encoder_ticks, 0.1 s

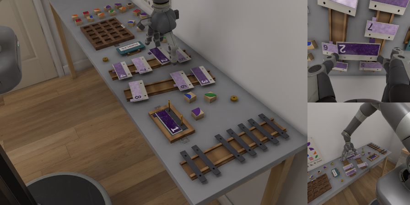R joints 12 54 32 90 -50 53 -74, 667 106 103, 3 1 -100, -8 100 1, 114, tips 0 -72 176, 30 103 173, 0 65 179, -30 99 174. Torso joints 885. Camera 297 -844 723, 23 72 -66, 93 -36 -7
2189,2659,2412,3068,1479,2648,1204,114,0,-72,176,30,103,173,0,65,179,-30,99,174,885

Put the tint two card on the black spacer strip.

2252,2639,2411,3115,1486,2625,1161,99,0,-56,177,30,108,170,0,42,179,-30,95,176,885
